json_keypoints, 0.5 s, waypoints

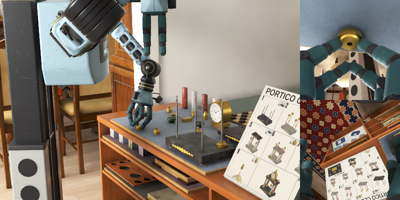R 268 -231 424, 0 0 -100, 0 100 0, 112, tips 19 -66 131, 19 66 131, -19 66 131, -19 -66 131. L 187 375 36, -27 -22 -94, 62 -78 0, 19, tips 18 17 129, 19 -18 130, -19 -6 126, -19 5 126. Base. Camera 276 -1463 603, -2 97 -25, 100 1 -2
{"right": {"points": [268.7, -230.5, 544.0, 268.4, -296.4, 424.1, 268.5, -164.7, 424.0], "thumb": [18.6, -65.9, 131.1], "index": [18.6, 65.7, 131.2], "middle": [-18.6, 65.7, 131.2], "ring": [-18.6, -65.7, 131.2]}, "left": {"points": [219.7, 401.1, 148.9, 199.5, 359.5, 36.5, 175.1, 390.4, 36.3], "thumb": [18.4, 17.2, 129.4], "index": [18.6, -18.3, 130.2], "middle": [-18.6, -5.5, 126.0], "ring": [-18.6, 4.7, 126.0]}, "base": [0.0, 0.0, 0.000]}

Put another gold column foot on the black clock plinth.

{"right": {"points": [268.8, -230.5, 544.1, 268.6, -296.4, 424.1, 268.6, -164.7, 424.1]}, "left": {"points": [222.6, 398.8, 177.9, 198.2, 362.4, 65.5, 182.3, 382.5, 65.4], "thumb": [18.4, 9.2, 127.4], "index": [18.6, -4.1, 125.6], "middle": [-18.6, -4.6, 126.1], "ring": [-18.6, 3.7, 126.1]}, "base": [-0.1, -0.1, 0.000]}
